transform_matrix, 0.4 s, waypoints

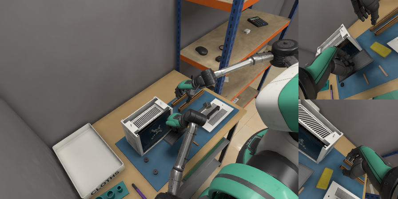R 494 -157 210, 5 1 -100, 100 8 5, 37, tips 15 21 124, 21 73 125, 4 73 125, -12 73 122, -28 75 109. L 403 -1 181, -1 0 -100, -100 5 1, 7, tips 15 -35 124, 23 -57 125, 5 -56 126, -10 -43 56, -22 -41 51. Base. Camera 67 414 957, 54 -43 -72, -69 -71 -10
right matrix: -0.077 0.996 0.047 0.494 0.997 0.077 0.009 -0.157 0.005 0.047 -0.999 0.210; gripper: 0.037; thumb: 0.015 0.021 0.124; index: 0.021 0.073 0.125; middle: 0.004 0.073 0.125; ring: -0.012 0.073 0.122; little: -0.028 0.075 0.109
left matrix: -0.050 -0.999 -0.010 0.403 -0.999 0.050 0.001 -0.001 0.000 0.010 -1.000 0.181; gripper: 0.007; thumb: 0.015 -0.035 0.124; index: 0.023 -0.057 0.125; middle: 0.005 -0.056 0.126; ring: -0.010 -0.043 0.056; little: -0.022 -0.041 0.051
base: 0.000 0.000 0.000

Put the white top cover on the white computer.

right matrix: -0.030 0.999 0.015 0.428 1.000 0.030 0.007 -0.254 0.006 0.015 -1.000 0.155; middle: 0.004 0.074 0.125
left matrix: -0.050 -0.999 -0.010 0.488 -0.999 0.050 0.002 0.033 -0.001 0.011 -1.000 0.250; gripper: 0.000; thumb: 0.016 -0.052 0.118; index: 0.022 -0.050 0.123; middle: 0.005 -0.047 0.121; little: -0.021 -0.041 0.052
